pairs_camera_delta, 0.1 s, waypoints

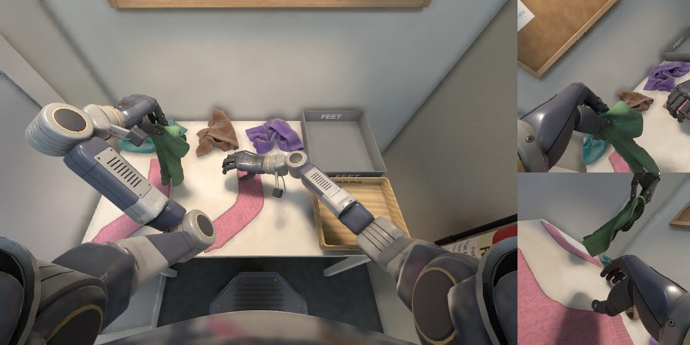R -89 7 753, -56 34 76, -80 -45 -39, 50, tips 15 14 125, 21 79 126, 4 79 125, -13 80 122, -27 82 110. L -259 -123 561, 9 23 97, -25 95 -20, 4, tips 16 -33 126, 21 -52 126, 4 -52 126, -12 -47 122, -27 -49 109. Base. Head 0 58. Camera 1509, 0 -53 -85

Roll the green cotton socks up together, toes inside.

R: position x=+0 y=+0 z=+0 grip=-1 thumb thumb_x=+0 thumb_y=+0 thumb_z=+0 middle middle_x=+0 middle_y=+0 middle_z=+0 little little_x=+0 little_y=-1 little_z=+0 | L: position x=+2 y=-11 z=+1 rotation rx=+1.0 ry=-0.1 rz=-0.9 grip=-4 thumb thumb_x=+0 thumb_y=-17 thumb_z=-5 index index_x=+0 index_y=+11 index_z=-4 middle middle_x=+1 middle_y=+4 middle_z=-3 ring ring_x=+0 ring_y=+0 ring_z=-1 little little_x=+0 little_y=-1 little_z=+0 | base forward=+0 left=+0 turn_left=+0.0 | head pan=+0.2 tilt=-0.1
